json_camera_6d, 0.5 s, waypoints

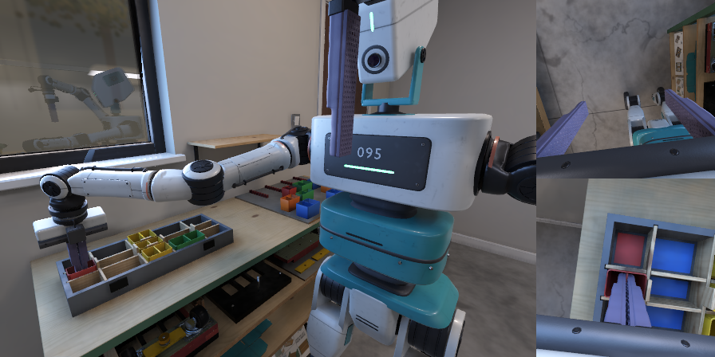R -484 239 644, -16 90 41, 70 -19 69, 2. L 120 -22 190, 2 97 26, -72 -17 68, 128. Base. Camera 443, -2 -97 -26
{"right": {"position": [-0.484, 0.239, 0.644], "rotation": [-0.695, -0.400, 0.598, 0.701, -0.192, 0.687], "gripper": 0.002}, "left": {"position": [0.120, -0.022, 0.190], "rotation": [-0.696, 0.199, -0.690, -0.718, -0.169, 0.676], "gripper": 0.128}, "base": [0.000, 0.000, 0.000]}

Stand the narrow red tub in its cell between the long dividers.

{"right": {"position": [-0.484, 0.239, 0.644], "rotation": [-0.695, -0.399, 0.598, 0.701, -0.191, 0.687], "gripper": 0.013}, "left": {"position": [0.120, -0.022, 0.190], "rotation": [-0.696, 0.199, -0.690, -0.718, -0.168, 0.676], "gripper": 0.128}, "base": [0.000, 0.000, 0.000]}
